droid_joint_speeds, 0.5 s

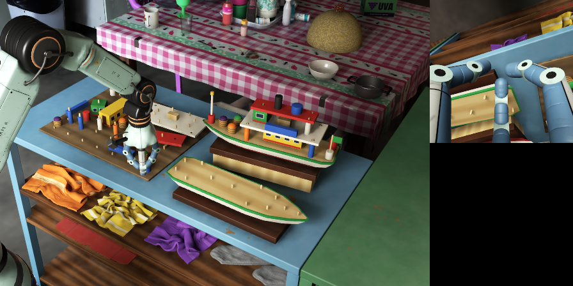R joints -15 27 103 -2 45 -50, 474 130 149, 0 -1 -100, 39 92 0, 18, tips 0 -23 145, 12 7 143, -12 7 143. Torso joints 310. Base. Camera -40 -1043 1124, 44 69 -57, 85 -53 3

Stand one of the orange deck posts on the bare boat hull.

[0.00, 0.01, -0.02, 0.01, 0.01, 0.00, 0.80, 0.000, -0.003, 0.006, 0.018, 0.011, 0.009, -0.018, 0.011, 0.009, 0.000, 0.100, 0.069, 0.207]
